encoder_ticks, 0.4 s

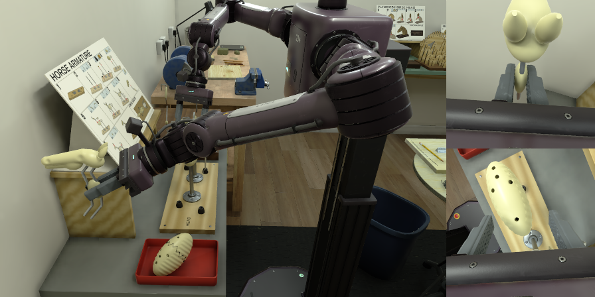R joints 101 47 -105 123 -57 -1 -81, 431 -59 241, 17 37 -91, 91 -41 0, 72. L joints 121 72 -144 117 -7 -46 -66, 612 352 294, 89 17 -42, 19 -98 0, 14. Torso joints 894. Base. Camera 390 921 705, -6 -87 -49, -100 6 2
3197,2585,858,3445,1405,2034,1130,72,3427,2870,405,3375,1963,1525,1293,14,894,0,0,2048

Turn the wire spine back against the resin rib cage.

3226,2597,866,3489,1360,1978,1346,68,3428,2870,405,3376,1962,1524,1293,0,894,0,0,2048
